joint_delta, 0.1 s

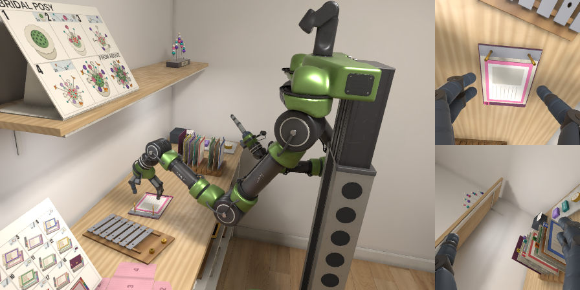R joints -11 -49 139 -146 -53 -94, 318 -352 292, 58 -79 17, -35 -43 -83, 126, tips 0 -81 142, 12 80 144, -12 79 143. L joints -18 24 96 -3 -78 -159, 630 25 93, 0 -20 -98, 100 0 0, 89, tips 0 52 146, 12 -54 147, -12 -53 147. Torso joints 564. Base. Camera 155 1094 760, 17 -92 -36, -98 -20 6

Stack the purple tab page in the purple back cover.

R499500500500500500500t500500499i500501499m500500500 L489505502545509532480t500489500i500511500m500511500 B500500500
